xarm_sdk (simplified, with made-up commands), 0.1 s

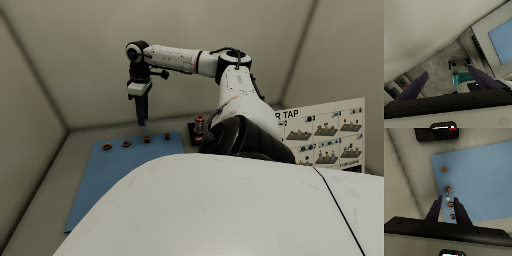R 386 -610 1010, 12 2 -99, -11 99 0, 36. L 316 199 1378, 0 0 -100, 0 -100 0, 128. Base. Head -79 37. Camera 86 -86 1391, 15 -79 -60, -98 -18 0
right.set_servo_cartesian([385.6, -609.6, 1009.9, 179.8, 6.9, -174.0])
right.set_gripper_position(241)
left.set_servo_cartesian([316.3, 198.6, 1377.9, 179.9, 0.0, 0.0])
left.set_gripper_position(850)
base.move(0.0, 0.0, 0.0)
head.move(-79.5, 36.7)

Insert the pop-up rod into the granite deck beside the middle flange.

right.set_servo_cartesian([385.5, -609.0, 994.1, 179.8, 6.9, -174.0])
left.set_servo_cartesian([316.3, 198.4, 1377.9, 179.9, 0.0, 0.0])
base.move(-0.2, 0.0, 0.0)
